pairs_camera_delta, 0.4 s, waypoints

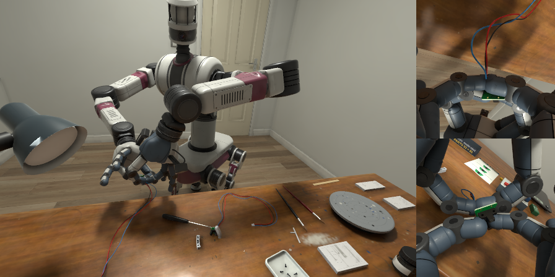R -178 110 498, 47 53 -71, -60 -39 -69, 0, tips 0 -8 122, 23 78 145, 0 10 130, -23 78 145. L -166 117 502, -47 84 28, -65 -11 -75, 0, tips 0 7 129, 23 -77 145, 0 -4 130, -23 -78 145. Camera 403, 6 -91 -42

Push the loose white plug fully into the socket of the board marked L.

R: position x=+10 y=+1 z=-6 rotation rx=+0.2 ry=-0.2 rz=-0.1 thumb thumb_x=+0 thumb_y=+10 thumb_z=-1 index index_x=+0 index_y=+0 index_z=+0 middle middle_x=+0 middle_y=-25 middle_z=-17 ring ring_x=+0 ring_y=+0 ring_z=+0 | L: position x=-10 y=-3 z=+9 rotation rx=-0.5 ry=+1.1 rz=+0.1 thumb thumb_x=+0 thumb_y=-17 thumb_z=-13 index index_x=+0 index_y=+0 index_z=+0 middle middle_x=+0 middle_y=+27 middle_z=-23 ring ring_x=+0 ring_y=+1 ring_z=+0
